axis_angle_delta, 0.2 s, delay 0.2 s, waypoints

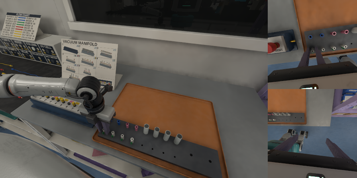R 307 -316 405, 0 0 -100, 0 -100 0, 128. L 318 281 40, 0 0 -100, 14 -99 0, 24. Base. Head 27 42. Camera 145 38 534, 66 34 -67, 45 -89 0

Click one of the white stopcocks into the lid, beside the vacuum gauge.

right position: 0.1 0.1 0.0
left position: 0.0 0.0 0.0; rotation: -0.11 -0.84 -0.53 0.2; gripper: 0.0
base: 0.0 0.0 0.0
head: 0.1 0.0
